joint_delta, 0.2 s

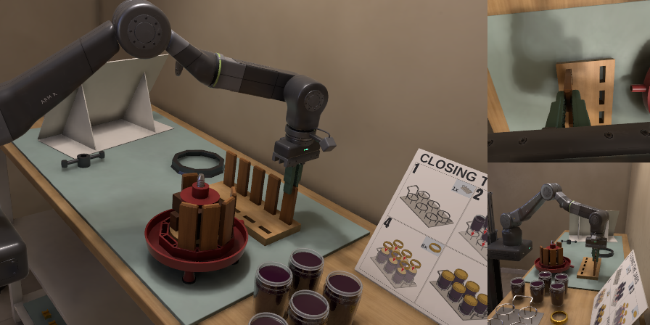R joints 21 66 35 0 80 69, 709 -314 123, 0 1 -100, -100 0 0, 9. Torso joints 520. Base. Camera -44 -929 600, 63 66 -40, 75 -66 10

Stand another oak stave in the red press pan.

R501497498500505500491 B500500500
